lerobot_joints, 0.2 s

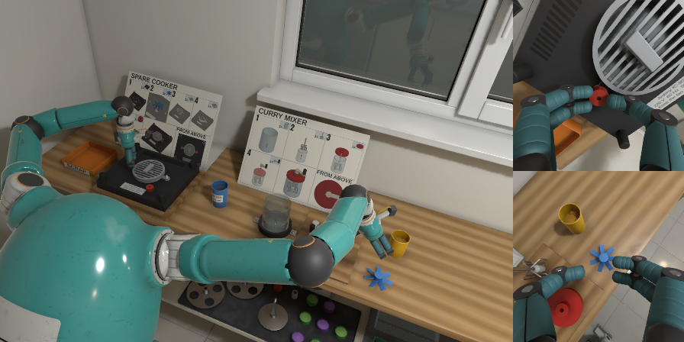R joints 80 130 -66 103 -91 57 -30, 431 -663 148, 32 -41 -86, -79 -61 0, 35, tips 0 -26 129, 12 26 131, -12 26 131. L joints 98 71 -55 102 -89 99 -90, 528 238 70, -1 1 -100, -81 -59 0, 17, tips 0 19 129, 12 -15 130, -12 -16 130. Torso joints 337. Base. Camera -462 -585 1043, 74 25 -63, 36 -93 6
{"right_j1.pos": 80.4, "right_j2.pos": 130.5, "right_j3.pos": -66.0, "right_j4.pos": 103.5, "right_j5.pos": -90.8, "right_j6.pos": 56.6, "right_j7.pos": -29.7, "right_grip.pos": 28, "right_thumb_x.pos": 0.0, "right_thumb_y.pos": -26.2, "right_thumb_z.pos": 129.2, "right_index_x.pos": 11.5, "right_index_y.pos": 25.5, "right_index_z.pos": 130.9, "right_middle_x.pos": -11.5, "right_middle_y.pos": 25.5, "right_middle_z.pos": 130.9, "left_j1.pos": 98.4, "left_j2.pos": 71.1, "left_j3.pos": -54.7, "left_j4.pos": 102.2, "left_j5.pos": -89.2, "left_j6.pos": 98.6, "left_j7.pos": -90.2, "left_grip.pos": 14, "left_thumb_x.pos": 0.0, "left_thumb_y.pos": 19.1, "left_thumb_z.pos": 129.2, "left_index_x.pos": 11.5, "left_index_y.pos": -15.1, "left_index_z.pos": 130.5, "left_middle_x.pos": -11.5, "left_middle_y.pos": -15.7, "left_middle_z.pos": 130.5, "t1.pos": 336.8, "forward.pos": 0.0, "left.pos": 0.0, "turn_left.pos": 0.0}

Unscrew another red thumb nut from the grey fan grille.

{"right_j1.pos": 80.4, "right_j2.pos": 130.5, "right_j3.pos": -66.0, "right_j4.pos": 103.5, "right_j5.pos": -90.8, "right_j6.pos": 56.6, "right_j7.pos": -29.7, "right_grip.pos": 28, "right_thumb_x.pos": 0.0, "right_thumb_y.pos": -26.3, "right_thumb_z.pos": 129.1, "right_index_x.pos": 11.5, "right_index_y.pos": 25.8, "right_index_z.pos": 131.0, "right_middle_x.pos": -11.5, "right_middle_y.pos": 25.8, "right_middle_z.pos": 131.0, "left_j1.pos": 98.3, "left_j2.pos": 71.1, "left_j3.pos": -54.6, "left_j4.pos": 102.1, "left_j5.pos": -89.2, "left_j6.pos": 98.6, "left_j7.pos": -80.8, "left_grip.pos": 2, "left_thumb_x.pos": 0.0, "left_thumb_y.pos": 10.4, "left_thumb_z.pos": 125.2, "left_index_x.pos": 11.5, "left_index_y.pos": -8.0, "left_index_z.pos": 127.0, "left_middle_x.pos": -11.5, "left_middle_y.pos": -8.2, "left_middle_z.pos": 126.6, "t1.pos": 336.7, "forward.pos": 0.0, "left.pos": 0.0, "turn_left.pos": 0.0}
